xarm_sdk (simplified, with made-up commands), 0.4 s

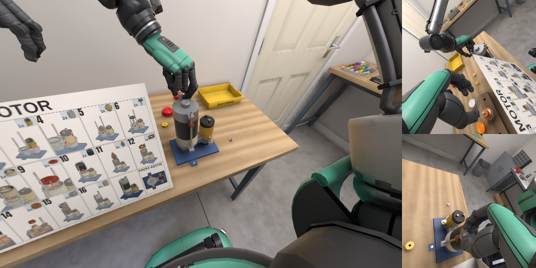R 469 -122 214, -1 1 -100, -63 -78 0, 18, tips 15 31 124, 24 63 125, 6 63 125, -10 41 66, -21 39 60. L 495 163 327, 1 1 -100, -1 100 0, 36, tips 15 -21 124, 24 -73 125, 6 -72 125, -10 -40 66, -22 -39 59. Base. Camera 136 -33 422, 60 -30 -74, -39 -92 5
right.set_servo_cartesian([468.6, -122.1, 214.0, -180.0, 0.4, -38.7])
right.set_gripper_position(155)
right.move_thumb(14.6, 30.7, 124.1)
right.move_index(23.7, 63.2, 125.0)
right.move_middle(6.0, 63.1, 124.8)
right.move_ring(-9.8, 40.6, 65.5)
right.move_little(-21.4, 39.2, 59.7)
left.set_servo_cartesian([495.2, 162.8, 326.8, 179.7, 0.4, -179.3])
left.set_gripper_position(322)
left.move_thumb(15.2, -21.1, 124.0)
left.move_index(23.8, -72.6, 125.1)
left.move_middle(5.8, -72.3, 125.3)
left.move_ring(-9.9, -39.7, 65.7)
left.move_little(-21.7, -38.6, 59.5)
base.move(0.0, 0.0, 0.0)

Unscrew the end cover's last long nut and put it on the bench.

right.set_servo_cartesian([468.0, -121.1, 215.2, -180.0, 0.5, -37.6])
right.set_gripper_position(50)
right.move_thumb(14.7, 37.0, 124.1)
right.move_index(23.8, 56.7, 125.1)
right.move_middle(6.0, 56.6, 124.8)
right.move_ring(-9.9, 41.1, 65.0)
right.move_little(-21.1, 39.1, 59.4)
left.set_servo_cartesian([495.3, 163.1, 326.7, 179.7, 0.4, -179.3])
left.set_gripper_position(326)
left.move_thumb(15.2, -20.5, 124.4)
left.move_index(23.8, -72.1, 125.2)
left.move_middle(5.8, -72.5, 125.4)
left.move_ring(-10.0, -39.8, 65.9)
left.move_little(-21.3, -38.8, 60.3)
base.move(-0.1, -0.1, 0.0)
